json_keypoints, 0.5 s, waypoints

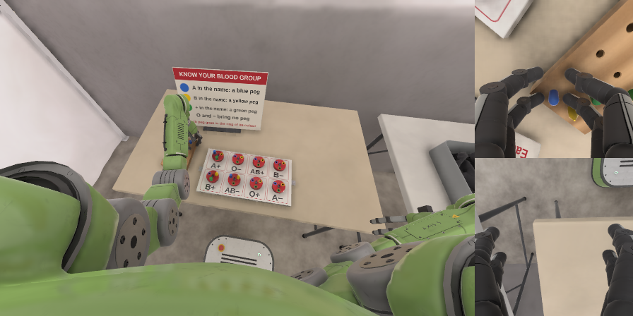R 270 -527 110, 0 0 -100, 1 100 0, 126, tips 18 -74 147, 18 74 147, -18 74 147, -18 -74 147. L 557 317 41, 0 0 -100, -66 75 0, 25, tips 18 20 146, 18 -20 147, -18 -20 147, -18 20 146. Base. Camera 97 10 762, 49 8 -87, 16 -99 0
{"right": {"points": [270.5, -527.0, 229.6, 270.1, -599.7, 109.4, 270.9, -453.6, 109.8], "thumb": [18.4, -73.9, 146.7], "index": [18.4, 73.7, 146.7], "middle": [-18.4, 73.7, 146.7], "ring": [-18.4, -73.7, 146.7]}, "left": {"points": [556.8, 316.7, 160.6, 542.1, 333.4, 40.6, 571.6, 300.0, 40.6], "thumb": [18.1, 20.1, 146.2], "index": [18.4, -20.4, 147.1], "middle": [-18.4, -19.9, 146.5], "ring": [-18.4, 20.2, 146.4]}, "base": [0.0, 0.0, 0.000]}

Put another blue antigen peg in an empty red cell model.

{"right": {"points": [270.5, -527.0, 229.6, 270.2, -599.7, 109.3, 270.9, -453.6, 109.8]}, "left": {"points": [556.6, 316.5, 159.3, 544.9, 330.1, 39.2, 568.8, 303.0, 39.3], "thumb": [18.1, 16.1, 146.2], "index": [18.4, -14.4, 146.1], "middle": [-18.4, -14.9, 146.5], "ring": [-18.4, 15.2, 146.4]}}
